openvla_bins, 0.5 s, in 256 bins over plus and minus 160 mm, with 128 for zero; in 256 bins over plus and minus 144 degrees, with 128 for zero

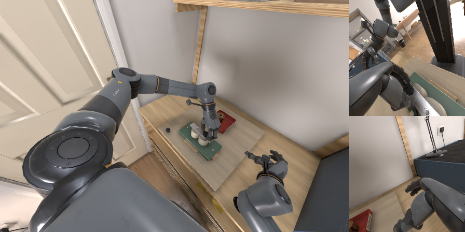R 363 163 488, 4 -20 98, 100 4 -4, 85, tips 17 -4 124, 28 97 125, 6 97 124, -13 40 67. L 166 91 611, -2 68 73, -36 -69 63, 34, tips 17 -22 123, 26 -72 125, 6 -72 124, -13 -40 66. Base. Camera 638, 0 -68 -73

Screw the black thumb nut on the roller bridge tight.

128 128 128 128 128 128 225 128 128 128 128 128 128 128 128 128 128 128 128 128 128 128 128 116 114 90 128 128 128 128 128 128 128 128 128 128 128 128 128 128 128
